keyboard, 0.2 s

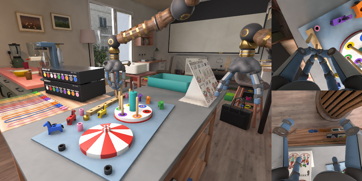R 517 216 682, 0 100 0, -100 0 -3, 195, tips 0 -110 179, 109 0 179, 0 109 179, -109 0 179. L -133 240 913, 0 100 0, 99 0 -15, 5, tips 0 11 178, 14 0 178, 0 -14 178, -11 0 178. Base. Camera 346, 0 28 96, 100 0 0

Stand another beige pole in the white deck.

L> r10 x5 thumb 0 -1 -1 index -2 0 -2 middle 0 2 -1 ring 2 0 -1
